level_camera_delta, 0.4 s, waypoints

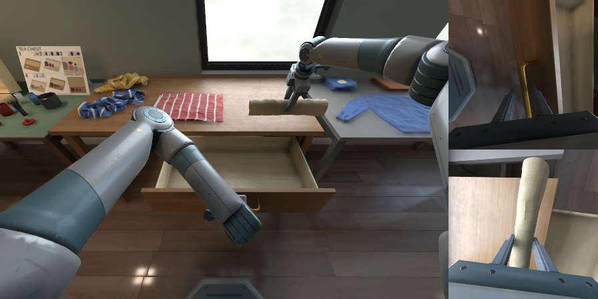R 296 413 705, 0 95 31, 0 31 -95, 47. L 41 621 278, 0 87 50, 1 -50 87, 40. Base. Head 0 45. Camera 1329, 0 71 70, 100 0 0

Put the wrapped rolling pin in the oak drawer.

R486501471501500500490 L500471486 B500500500 E500499
